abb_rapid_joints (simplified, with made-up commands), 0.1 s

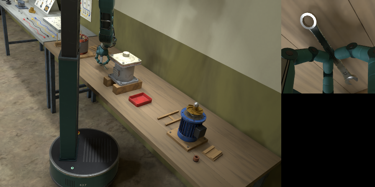R joints -79 9 64 42 -61 99, 83 365 36, -1 -1 -100, 80 -60 0, 7, tips 0 -7 136, 18 11 136, -6 4 137. Torso joints 833. Base. Camera 43 -1619 986, 16 85 -51, 98 -11 13
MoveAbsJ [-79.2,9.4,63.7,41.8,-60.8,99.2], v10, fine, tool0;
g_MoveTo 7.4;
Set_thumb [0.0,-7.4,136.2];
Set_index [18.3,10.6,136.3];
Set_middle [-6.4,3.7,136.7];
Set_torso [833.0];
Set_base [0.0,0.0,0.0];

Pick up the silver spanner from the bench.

MoveAbsJ [-79.5,8.8,65.7,40.8,-61.4,100.4], v80, fine, tool0;
g_MoveTo 0.0;
Set_thumb [0.0,-4.6,134.8];
Set_index [12.9,7.6,133.3];
Set_middle [-1.4,1.3,133.3];
Set_base [0.1,0.0,0.0];
